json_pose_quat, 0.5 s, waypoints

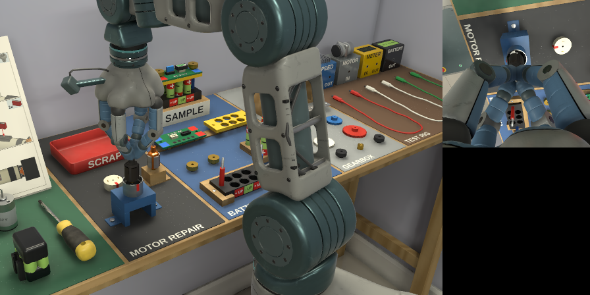R 581 65 141, 0 0 -100, 53 -85 0, 0, tips 0 -8 157, 8 0 157, 0 8 158, -8 0 157. Base. Camera -145 540 639, 63 -60 -49, -67 -74 5
{"arm": {"position": [0.581, 0.065, 0.141], "rotation": [0.001, -0.962, -0.274, 0.000], "gripper": 0.000, "thumb": [0.000, -0.008, 0.157], "index": [0.008, 0.000, 0.157], "middle": [0.000, 0.008, 0.158], "ring": [-0.008, 0.000, 0.157]}, "base": [0.000, 0.000, 0.000]}

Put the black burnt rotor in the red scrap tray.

{"arm": {"position": [0.631, 0.053, 0.210], "rotation": [-0.097, -0.953, -0.272, -0.090], "thumb": [0.000, 0.004, 0.150], "index": [-0.009, 0.000, 0.146], "middle": [0.000, -0.014, 0.144], "ring": [0.009, 0.000, 0.146]}}
